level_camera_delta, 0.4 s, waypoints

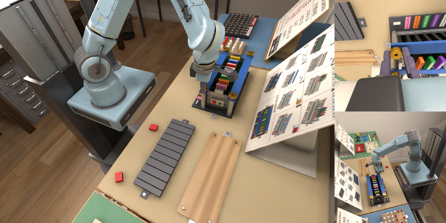R 73 456 477, 0 100 -1, 33 1 94, 24. Base. Camera 567, -9 76 65, 99 11 0

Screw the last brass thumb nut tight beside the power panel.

R494497505499579498476 B500500500
